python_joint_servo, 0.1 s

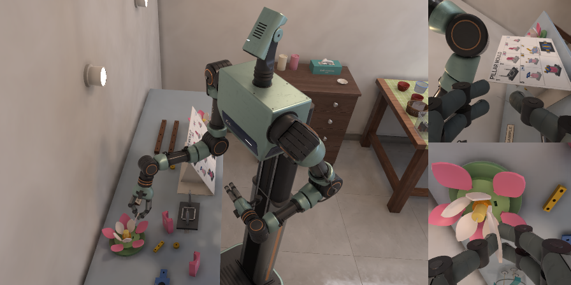R joints -1 -7 96 5 -75 -141, 492 -156 957, 34 19 -92, -74 66 -13, 0, tips 0 -7 144, 12 5 146, -12 5 146. L joints -42 2 115 85 -96 -79, 139 14 1097, -15 -99 -8, -46 14 -88, 20, tips 0 19 145, 12 -18 147, -12 -18 146. Torso joints 945. Base. Camera 769 829 2192, -42 -65 -64, -86 51 5
right.servo_j([-0.015, -0.116, 1.675, 0.089, -1.314, -2.464])
right.gripper.move(0.000)
right.move_thumb(0.000, -0.007, 0.144)
right.move_index(0.012, 0.005, 0.146)
right.move_middle(-0.012, 0.005, 0.146)
left.servo_j([-0.727, 0.033, 2.008, 1.482, -1.676, -1.383])
left.gripper.move(0.020)
left.move_thumb(0.000, 0.019, 0.145)
left.move_index(0.012, -0.018, 0.147)
left.move_middle(-0.012, -0.018, 0.146)
torso.move(0.945)
base.move(0.000, 0.000, 0.000)

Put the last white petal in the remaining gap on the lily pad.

right.servo_j([0.061, -0.105, 1.528, 0.164, -1.236, -2.625])
right.move_thumb(0.000, 0.013, 0.133)
right.move_index(0.012, -0.011, 0.138)
right.move_middle(-0.012, -0.011, 0.137)
left.servo_j([-0.727, 0.032, 2.008, 1.481, -1.677, -1.383])
left.move_thumb(0.000, 0.018, 0.145)
